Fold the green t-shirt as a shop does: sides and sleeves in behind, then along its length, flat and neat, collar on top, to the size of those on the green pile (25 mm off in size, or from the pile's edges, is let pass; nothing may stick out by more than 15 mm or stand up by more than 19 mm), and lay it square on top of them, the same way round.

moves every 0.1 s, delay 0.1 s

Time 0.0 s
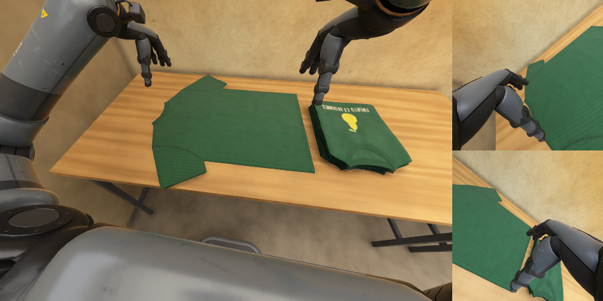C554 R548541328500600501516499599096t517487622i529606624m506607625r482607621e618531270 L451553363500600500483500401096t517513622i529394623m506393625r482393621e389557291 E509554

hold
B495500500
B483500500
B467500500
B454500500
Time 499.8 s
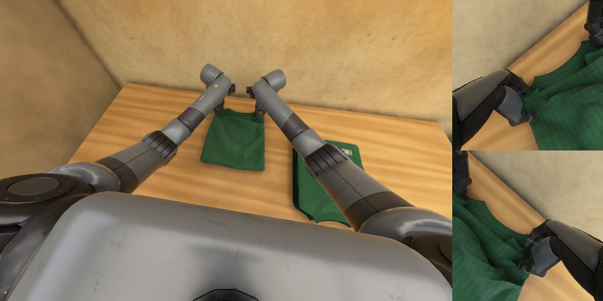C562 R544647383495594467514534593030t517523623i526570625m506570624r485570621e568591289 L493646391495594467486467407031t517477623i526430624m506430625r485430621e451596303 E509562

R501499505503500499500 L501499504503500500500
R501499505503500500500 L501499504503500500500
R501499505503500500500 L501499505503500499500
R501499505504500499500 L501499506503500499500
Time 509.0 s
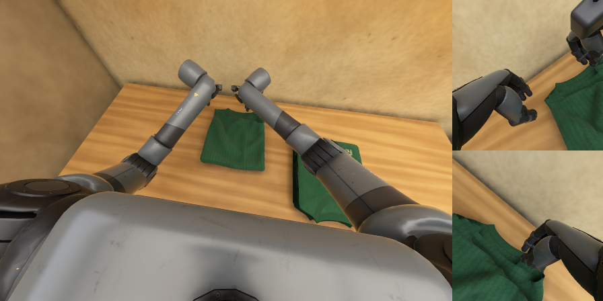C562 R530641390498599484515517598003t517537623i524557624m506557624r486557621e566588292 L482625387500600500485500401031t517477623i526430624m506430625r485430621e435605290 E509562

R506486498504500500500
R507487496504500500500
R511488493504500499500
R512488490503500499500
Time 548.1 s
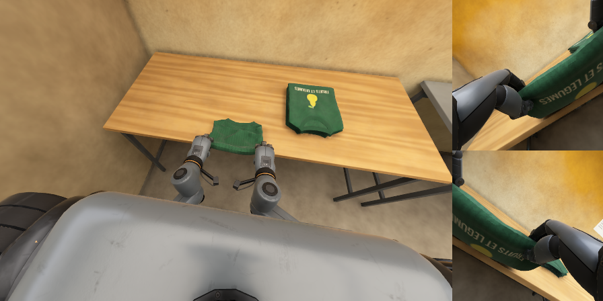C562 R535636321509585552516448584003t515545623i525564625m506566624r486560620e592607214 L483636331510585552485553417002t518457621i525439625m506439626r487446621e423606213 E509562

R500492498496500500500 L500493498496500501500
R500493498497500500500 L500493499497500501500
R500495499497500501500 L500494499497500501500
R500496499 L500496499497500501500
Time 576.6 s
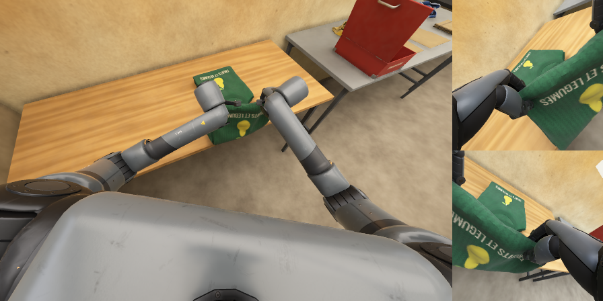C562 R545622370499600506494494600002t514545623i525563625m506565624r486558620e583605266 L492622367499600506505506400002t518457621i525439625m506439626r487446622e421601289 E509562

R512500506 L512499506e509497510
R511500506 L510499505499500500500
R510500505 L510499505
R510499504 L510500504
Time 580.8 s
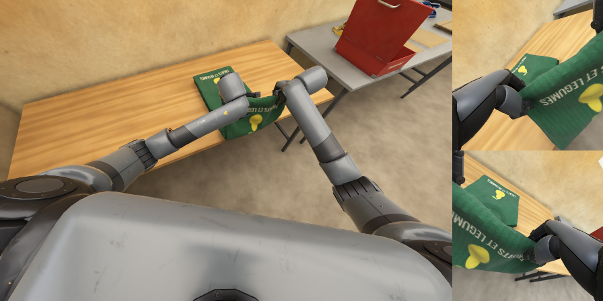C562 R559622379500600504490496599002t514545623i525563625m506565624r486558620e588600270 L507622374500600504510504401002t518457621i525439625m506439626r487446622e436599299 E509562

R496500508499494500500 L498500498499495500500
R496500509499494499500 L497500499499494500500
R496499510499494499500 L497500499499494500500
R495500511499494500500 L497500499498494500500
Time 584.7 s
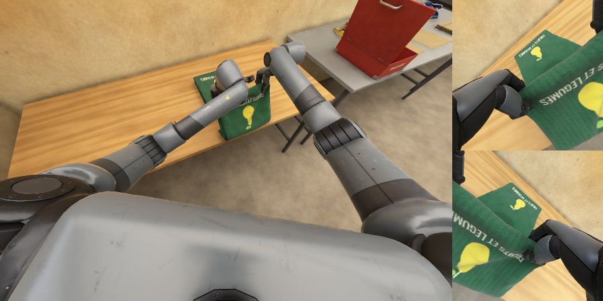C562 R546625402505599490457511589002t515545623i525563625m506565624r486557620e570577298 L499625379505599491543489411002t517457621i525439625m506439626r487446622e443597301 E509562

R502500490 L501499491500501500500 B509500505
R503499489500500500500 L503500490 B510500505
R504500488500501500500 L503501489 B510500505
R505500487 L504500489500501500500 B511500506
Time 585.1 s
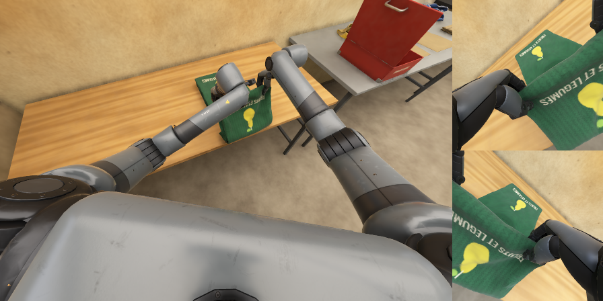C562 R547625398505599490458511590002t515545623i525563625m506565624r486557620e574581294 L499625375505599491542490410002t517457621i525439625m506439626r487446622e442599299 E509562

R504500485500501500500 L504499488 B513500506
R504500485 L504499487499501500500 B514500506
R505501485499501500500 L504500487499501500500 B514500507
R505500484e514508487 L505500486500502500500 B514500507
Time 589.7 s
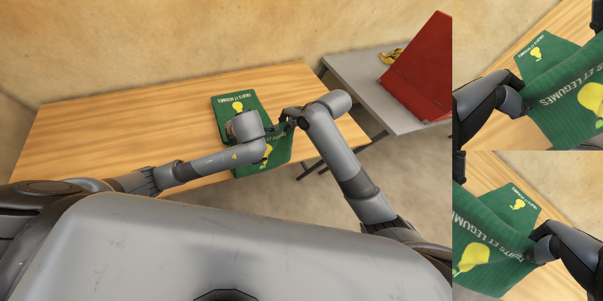C562 R564626345503599489473512595002t515545623i525563625m506565624r486557620e600603248 L513626330503599489527489404002t517457621i525439625m506439626r487446622e440610282 E509562

R498502507499500499500 L498502507
R497502508499500500500 L498502508499500500500
R497503509498500500500 L497503509498500500500
R497503510 L497504510498500499500
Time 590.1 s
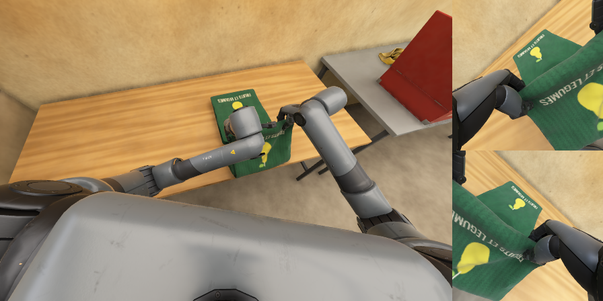C562 R563627348504599487473513595002t515545623i525563625m506565624r486557620e599602251 L512627334504599487527487405002t517457621i525439625m506439626r487446622e440610283 E509562

R498503510498500499500 L497503510498500499500
R497503511 L497503510
R496504511498500499500 L497504511499500499500
R497504512 L496504512498500499500
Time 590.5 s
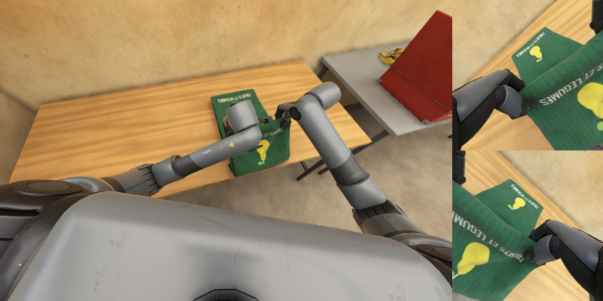C562 R562628352505599484473516595002t515545623i525563625m506565624r486557620e597601256 L511628338504599484527484405002t517457621i525439625m506439626r487446622e440610284 E509562

R497503513498500500500 L496503513498500499500
R497504513498500500500 L496503513498500500500
R496504513498500499500 L497504513498500500500
R496504513 L497504513498500499500
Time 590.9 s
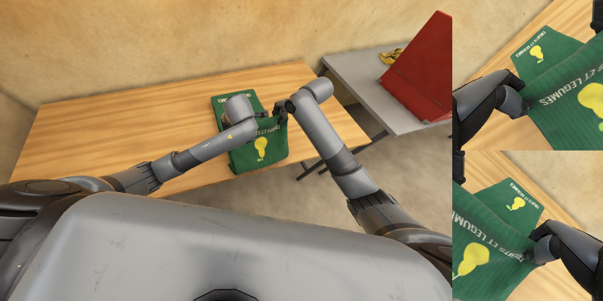C562 R560630358505598481473519594002t515545623i525563625m506565624r486557619e595600263 L509630343505598481527481406002t517457621i525439625m506439626r487446622e440609286 E509562

R497503513498500499500 L496504513498500499500
R497504513 L496504513498500499500
R496504514498500499500 L496503514
R496504514498500499500 L496504514498500499500
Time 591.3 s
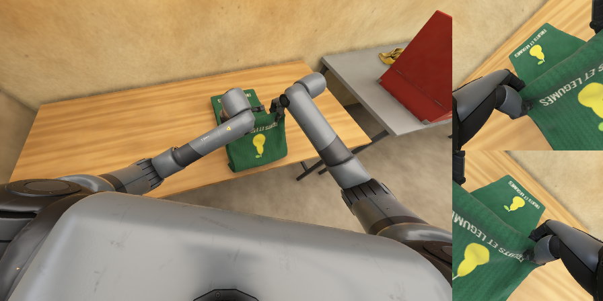C562 R559632364506597478473522594002t515545623i525562625m506565624r486557619e592598269 L508632349506597478526477406002t517457621i525439625m506439626r487446622e440608288 E509562

R496503514498500500500 L496504514
R496504514498500500500 L496504513498499499500e499495508
R497504513498500499500 L496504513
R496503513 L496503514498500499500
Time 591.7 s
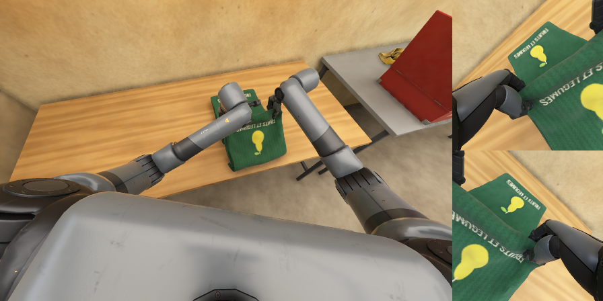C562 R557634370507597475474526593002t515545623i525562625m506565624r486557619e588596276 L507634355507597475527474407002t517457621i525439625m506439626r487446622e440606290 E509562

R496503514499500499500 L496503513498500499500
R497503513498499499500 L497503512498500500500
R497503512 L497503512498500500500
R497503512498500500500 L496503512498500499500
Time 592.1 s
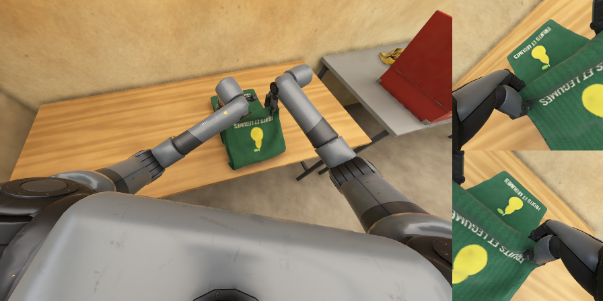C562 R555635375508596472474529592002t515545623i525562625m506565624r486557619e584593282 L505635361508596472527471408002t517457621i525439625m506439626r487446622e441604293 E509562

R497503512 L496503512
R497503512499500499500 L496503512499500499500
R497503511499500499500 L497503511499500499500
R497502510499500499500 L497502510499500500500
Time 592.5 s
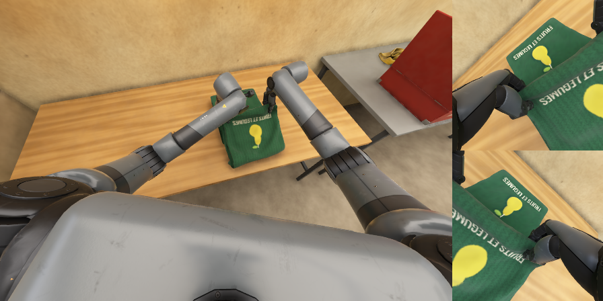C562 R554637381509595470474532591002t515545623i525562625m506565624r486557619e580589287 L504637366509595469526468409002t517457621i525439625m506439626r487446622e442602296 E509562

R498501509499500499500 L497502509498500500500
R498502508499500500500 L498502508
R498502508499500500500 L498502508
R498501507 L498502507499500500500
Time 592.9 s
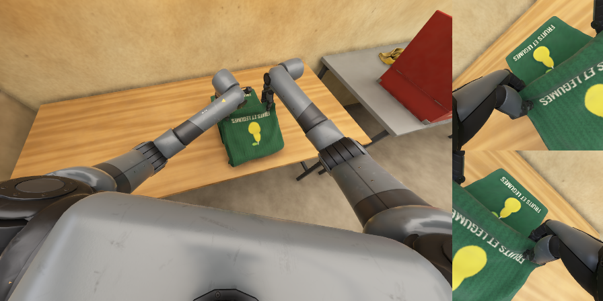C562 R553638385509594468474534591002t515545623i525562625m506565624r486557619e576585292 L503638370509594467526466410002t517457621i525439625m506439626r487446622e443600298 E509562

R498501507499500499500 L498501506
R499501506 L498501505
R499501504 L499501504500500499500
R499500502 L499500502
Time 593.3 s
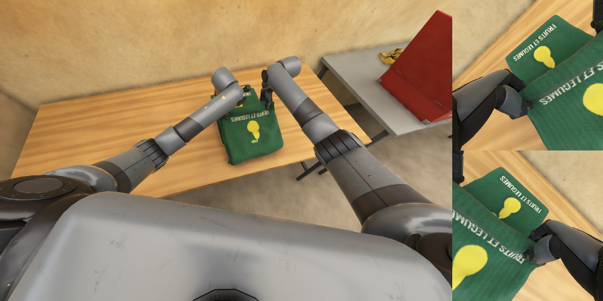C562 R552639388510594466475535590002t514545623i525562625m506565624r486557619e572582295 L502639373509594466526465410002t517457621i525439625m506439626r487446622e444599299 E509562

L500499501
hold
R500500500499500500500
hold
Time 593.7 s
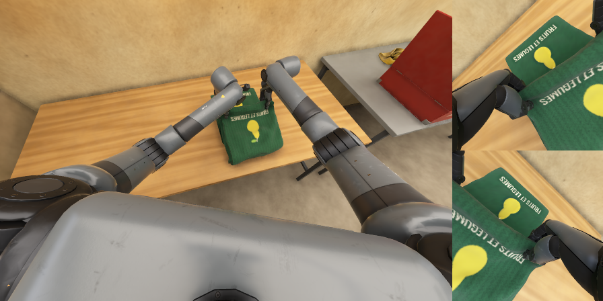C562 R552639388510594466474535590002t514545623i525562625m506565624r486557619e572582295 L502639374510594466525465410002t517457621i525439625m506439626r487446622e444599300 E509562

hold
hold
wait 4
R499500500
hold
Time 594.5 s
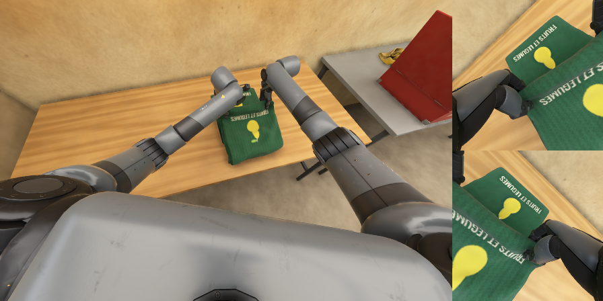C562 R552639388510593466475536590002t514545623i525562625m506565624r486557619e571581296 L502639374510594466525465410002t517457621i525439625m506439626r487446622e444599300 E509562

L500500499
R501499499 B501500501
R501499497 L500500498 B502500502
R501500496 L500500497 B504500503
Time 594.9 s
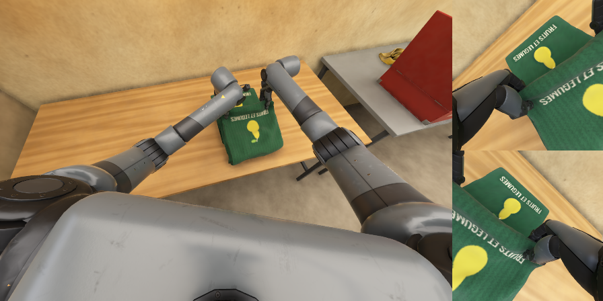C562 R552638388510593466474536590002t514545623i525562625m506565624r486557619e571581296 L502639374510594466525465410002t517457621i525439625m506439626r487446622e444599300 E509562

R501501495 L501500495499500500500 B505500503
R501500495 L501500495 B506500504
R501500493500501500500 L502500494500501500500 B506500505
R502500491 L502500492 B507500506
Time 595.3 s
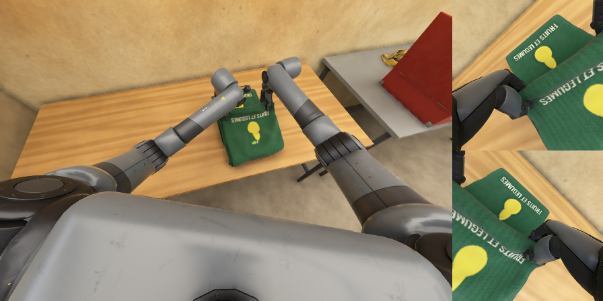C562 R552639386510593466475536590002t514545623i525562625m506565624r486557619e574584293 L502639371510593465525464410002t517457621i525439625m506439626r487446622e443600298 E509562

R503500489 L502500490500501500500 B509500506
R504500488499501500500 L503499490 B510500506
R505500488 L505500490500501500500 B511500507
R506500487500501501500 L505501489 B512500508
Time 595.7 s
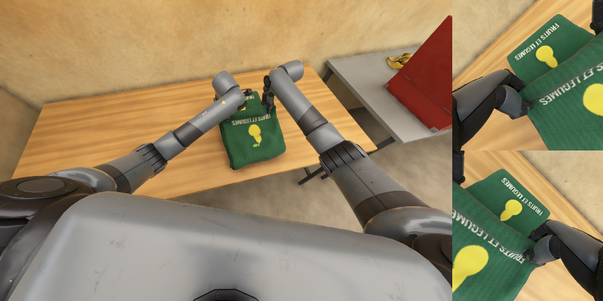C562 R554639381510593465476536590002t514545623i525562625m506565624r486557619e577587289 L503639367509593466524464410002t517457621i525439625m506439626r487446622e443602296 E509562

R506500485500501501500 L505500488499501500500 B512500509
R506500484499502500500 L506499487499502500500 B513500509
R506500483 L506500485500502500500 B514500509
R507500482500501500500 L506500485500502500500 B515500509
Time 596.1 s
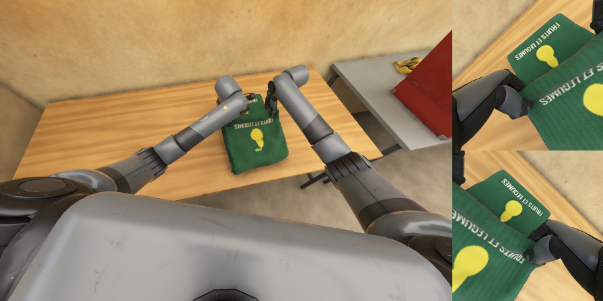C562 R556639374508593465478536591002t514545623i525562625m506565624r486557619e582592283 L506639362509593465522464409002t517457621i525439625m506439626r487446622e443603294 E509562

R507500482500502500500 L506500486500502500500 B515500510
R507500481 L507500485500502500500 B515500510
R507500480499502500500 L506500483500502500500e497503495 B516500511
R507500479499502500500 L506499483500502500500 B516500511
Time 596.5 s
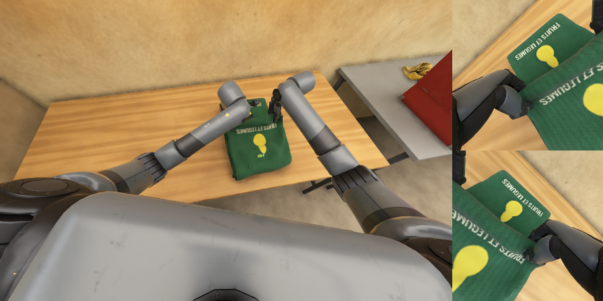C562 R560639366508593465480535591002t514545623i525562625m506565624r486557619e587596275 L509639355508593465519464409002t517457621i525439625m506439626r487446622e442606291 E509562

R508500480499502500500 L507500484499502500500 B517500511
R508500480500502500500 L507500483499502500500 B517500511
R508500479500502500500 L507500483500502500500 B517500511
R507500478499502500500e511504481 L507500483500502500500 B516500511
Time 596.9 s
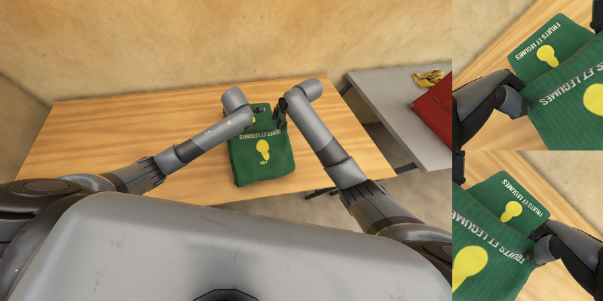C562 R563639356506594465484535592002t514545623i525562625m506565624r486557619e591599266 L511639347506593465517464408002t517457621i525439625m506439626r487446622e442607288 E509562

R507499478499502500500 L507500482500502500500 B517500511
R507500479500502500500 L507499482500502500500 B517500511
R507500480500502500500 L506500483500502500500 B517500511
R507500480499502500500 L506500484499502500500 B516500511
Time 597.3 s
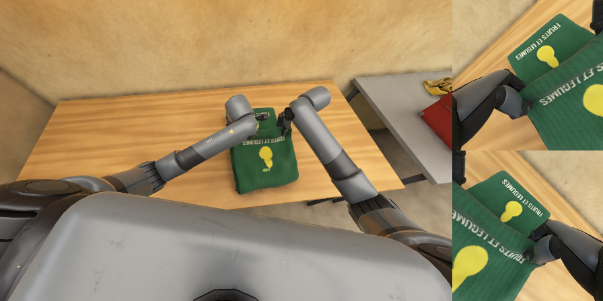C562 R566639347505594465487535593002t514545623i525562625m506565624r486557619e596601258 L515639340505593465514464408002t517457621i525439625m506439626r487446622e442609285 E509562

R507500479499502500500 L506500483499502500500 B516500511
R506500480499502500500 L506499483500503500500 B515500510
R506500481500502500500 L506500484 B515500509
R506499481500502500500 L506500485500502500500 B514500509
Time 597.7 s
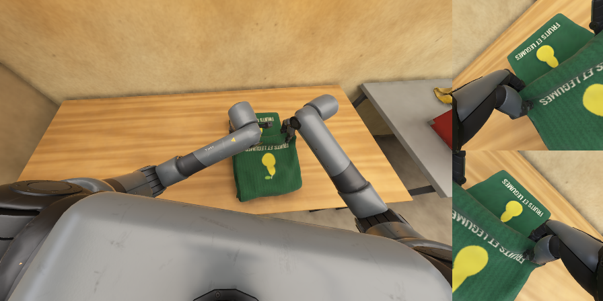C562 R569639338504593465490536593002t514545623i525562625m506565624r486557619e598603249 L517639332504593464510464407002t517457621i525439625m506439626r487446622e442610282 E509562

R506500482499502500500 L506500486500502500500 B513500509
R505500483 L505500486500502500500 B513500509
R505500484500501500500 L504499487500502500500 B512500508
R505500485500502500500 L504500488 B511500507
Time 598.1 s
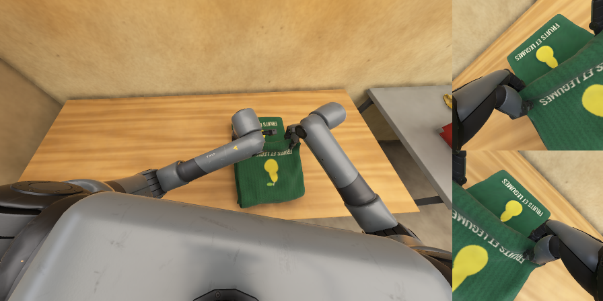C562 R572639330503593464492536593002t514545623i525562625m506565624r486557619e600603241 L520639326503593464508464407002t517457621i525439625m506439626r487446622e443612280 E509562

R504500486 L504500489500501500500 B510500506
R504499487500502500500 L504500489500502500500 B510500506
R504500488 L504500491e499500500 B509500506
R503500490499501500500 L503500493500501500500 B508500505
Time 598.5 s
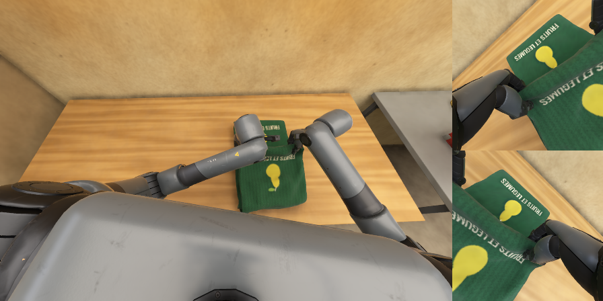C562 R574639324502594465495535593002t514545623i525562625m506565624r486557619e601603235 L521639321502593464506464407002t517457621i525439625m506439626r487446622e443612278 E509562

R503500491 L502499493500501500500 B506500504
R503500492500501500500 L502499494 B505500503
R502499493 L503499495500501500500 B504500502
R502499495 L503500496 B503500501
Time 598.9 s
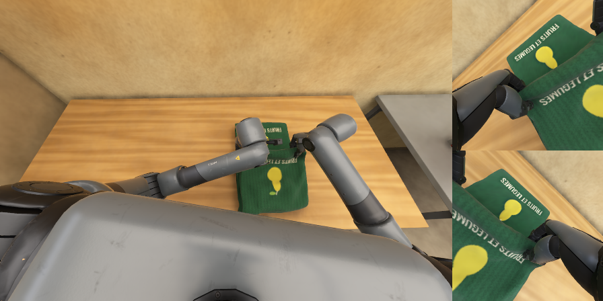C562 R575639320502593464496536593002t514545623i525562625m506565624r486557619e602603231 L522639318502593464505464407002t517457621i525439625m506439626r487446622e443613278 E509562

R502500497 L502500498 B502500501
L501500499
R501500499499501500500 L501500499500501500500
hold
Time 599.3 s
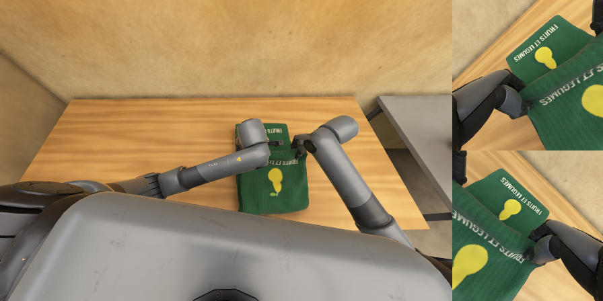C562 R575639319502593464496536593002t514545623i525562625m506565624r486557619e602603229 L523639317501593464504464407002t517457621i525439625m506439626r487446622e443613278 E509562

R500499499500500500500
R500500500
hold
hold
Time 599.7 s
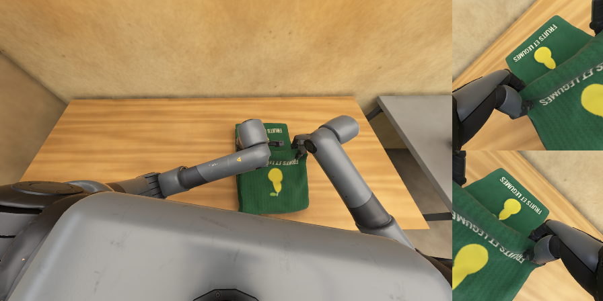C562 R576639319501593464497536593002t514545623i525562625m506565624r486557619e602603229 L523639317501593464503464407002t517457621i525439625m506439626r487446622e443613278 E509562

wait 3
R500500502 L500500502
R500501504 L500501504
R500501506 L500501506499500499500
R500501508499500500500 L500501508
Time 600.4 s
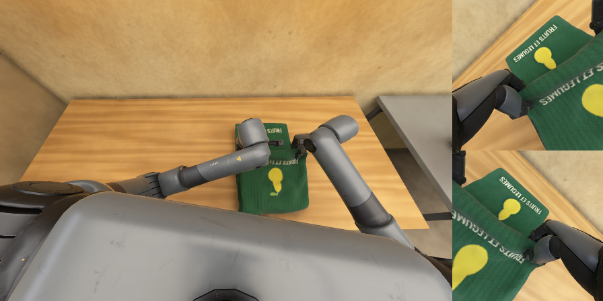C562 R576639320501593464497536593002t514545623i525562625m506565624r486557619e602603230 L523639318501593464503464407002t517457621i525439625m506439626r487446622e443612279 E509562

R500501509 L499501509499500500500
R499501510 L499502510
R500502510499500500500 L500502511499500500500
R500502511 L500502512
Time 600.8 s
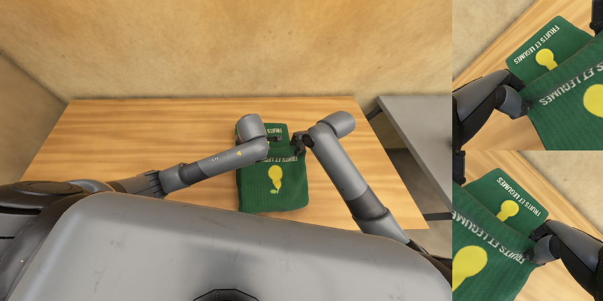C562 R576640324501593463497537593002t514545623i525562625m506565624r486557619e602603234 L523640322501593463503463407002t517457621i525439625m506439626r487446622e444612280 E509562

R500502512499500500500 L500501513499500500500
R499502513499500500500 L499502513
R500502514499500500500 L499502514499500500500
R500502514499500500500 L499502514
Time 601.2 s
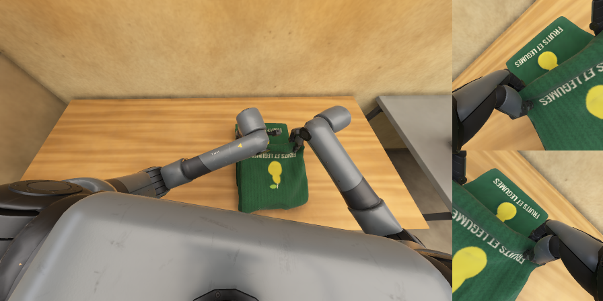C562 R575640329501592461497539592002t514545623i525562625m506565624r486557619e601603240 L523640327501592462503462408002t517457621i525439625m506439626r487446622e445611283 E509562

R500502514499500500500 L500502513499500499500e500495510
R500502513499500500500 L500502514498500499500e498493513
R499502513499500500500 L499502514e498492513
R499502513499500500500 L499502513499500500500e499492512
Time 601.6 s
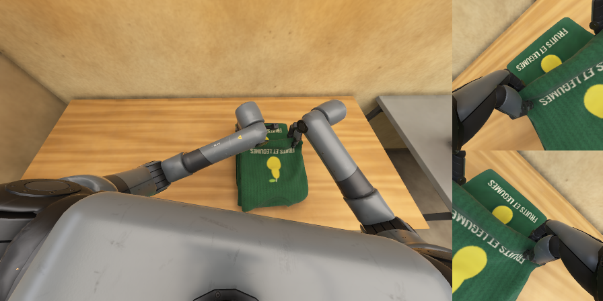C562 R576641335501592460497540592002t514545623i525562625m506565624r486557619e600603247 L523641333501591459503459409002t517457621i525439625m506439626r487446622e445608287 E509562

R500502513499500500500 L499502513e500494510
R500502512499500500500 L499502512499500500500
R500502511499500499500 L500502511
R500501510499500499500 L500501510
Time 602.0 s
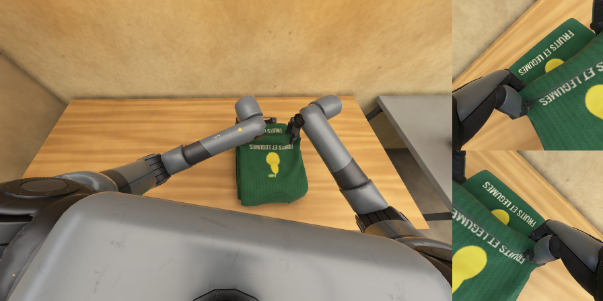C562 R575642340501591458497542591002t514545623i525562625m506565624r486557619e599602253 L523642339501591458503458409002t517457621i525439625m506439626r487446622e445606291 E509562

R500501509 L500501509499500500500
R500501508 L500501508
R500501507499500500500 L500501507
R500501505 L500501505
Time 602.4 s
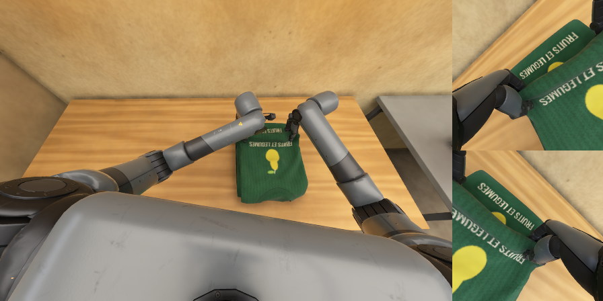C562 R575643344502590457497543590002t514545623i525562625m506565624r486557619e597601257 L523643343501590456502456410002t517457621i525439625m506439626r487446622e447605293 E509562

hold
L500499501
hold
hold
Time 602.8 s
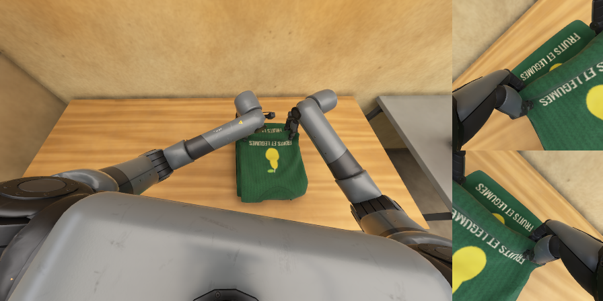C562 R575643346502590456497544590002t514545623i525562625m506565624r486557619e597601258 L523643344501590457502457410002t517457621i525439625m506439626r487446622e447604294 E509562

hold
hold
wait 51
R499500502 L499501502499500500500
R499500503500500501500 L498501503
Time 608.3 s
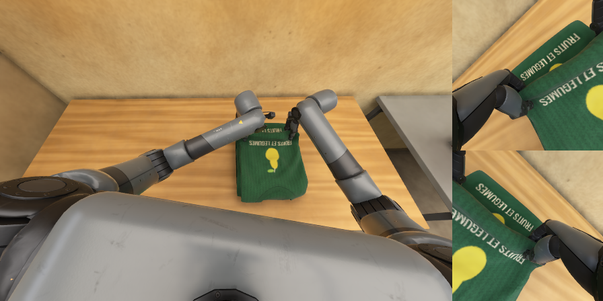C562 R575643346502590456498544590002t514545623i525562625m506565624r486557619e597601258 L523643344501590457502457410002t517457621i525439625m506439626r487446622e447604294 E509562

R498500505 L498501505
R498501506 L498501506
R498502506 L498501506
R498502507499500500500 L497501506499500500500
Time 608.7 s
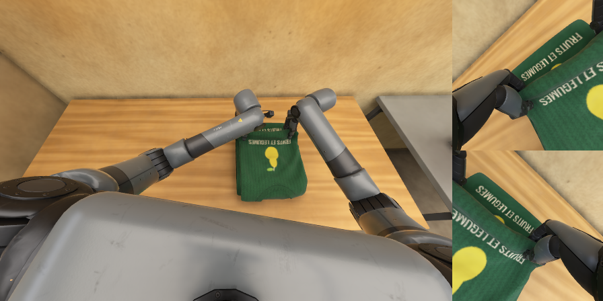C562 R575643347501590456497544590002t514545623i525562625m506565624r486557619e596601260 L522644346501590456502456410002t517457621i525439625m506439626r487446622e447604294 E509562

R497501508 L497501507
R497501508 L497502509
R498502509499500500500 L498502509499499500500
R499502509 L499501509
